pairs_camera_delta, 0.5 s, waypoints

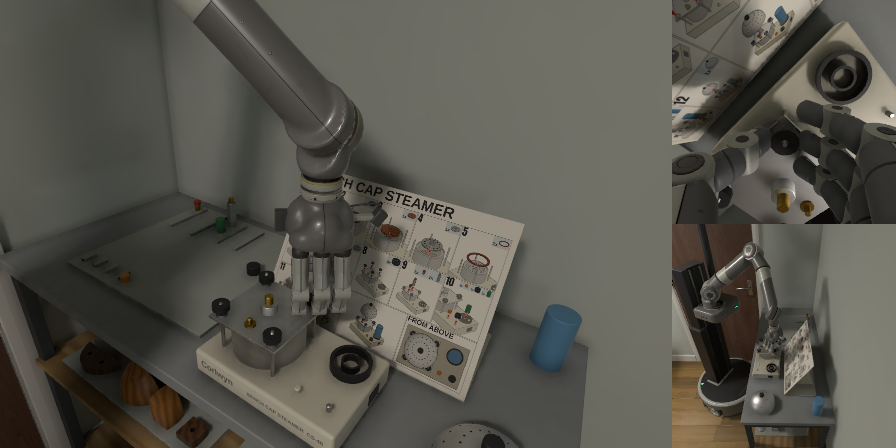R -33 113 659, -7 89 46, 16 46 -87, 22, tips 0 -23 176, 30 20 178, 0 22 178, -30 21 177. Base. Camera 1342, 7 -89 -45

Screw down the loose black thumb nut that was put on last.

position x=+1 y=+1 z=+1 rotation rx=-2.2 ry=+27.9 rz=+14.6 grip=-15 thumb thumb_x=+0 thumb_y=+4 thumb_z=-1 index index_x=+0 index_y=-1 index_z=-1 middle middle_x=+0 middle_y=-6 middle_z=-2 ring ring_x=+0 ring_y=-1 ring_z=+0 | base forward=+0 left=+0 turn_left=+0.0
